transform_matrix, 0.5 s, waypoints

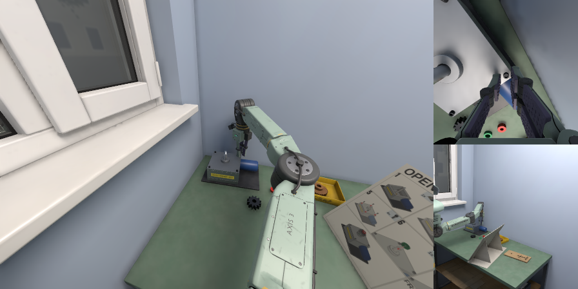R 893 102 101, 5 0 -100, 85 -52 5, 16. Base. Camera 242 27 537, 82 26 -51, 30 -95 0
matrix: 0.518 0.854 0.051 0.893 0.855 -0.518 -0.002 0.102 0.024 0.045 -0.999 0.101; gripper: 0.016
base: 0.000 0.000 0.000

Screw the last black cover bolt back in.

matrix: -0.546 0.836 0.052 0.900 0.837 0.547 -0.005 0.102 -0.033 0.041 -0.999 0.101
